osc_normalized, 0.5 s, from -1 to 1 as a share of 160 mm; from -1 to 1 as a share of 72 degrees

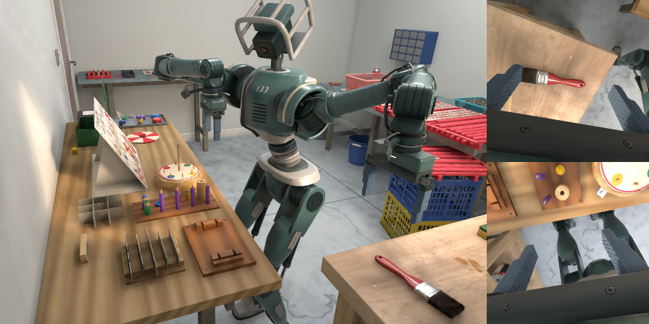R 298 38 252, 0 0 -100, -11 -99 0, 83. L 196 670 285, 0 0 -100, 0 -100 0, 110. Base. Camera 776 1058 642, -47 -79 -40, -87 50 3

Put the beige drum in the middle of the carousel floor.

[0.191, -0.009, -0.606, -0.004, 0.002, -0.229, 0.09, 0.000, 0.000, 0.000, 0.000, 0.000, 0.000, -1.00, 0.000, 0.000, 0.000]
